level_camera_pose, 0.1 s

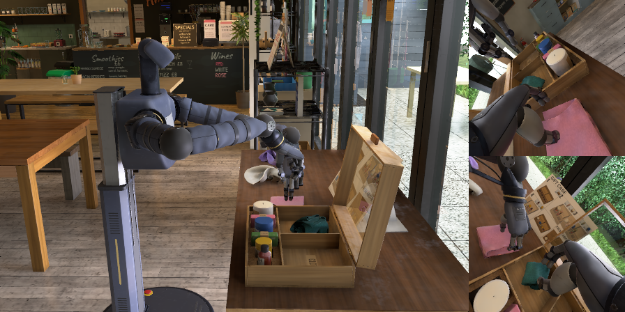R 175 538 1484, 1 100 0, 89 -1 45, 26, tips 15 26 124, 24 68 125, 6 67 125, -10 40 66, -22 40 60. L 191 660 1640, 0 100 2, 3 -2 100, 62, tips 15 -8 124, 24 -85 125, 7 -85 125, -10 -40 66, -22 -40 59. Base. Camera 743, 0 30 95, 100 2 0
R544635621501600500589499545026t500500500i500500500m500500500r500500500l500500500 L548665660500600502503498600062t500500500i500500500m500500500r500500500l500500500 B500500500

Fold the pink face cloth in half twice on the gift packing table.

L547667659500600498504502600062t500499500l500500499
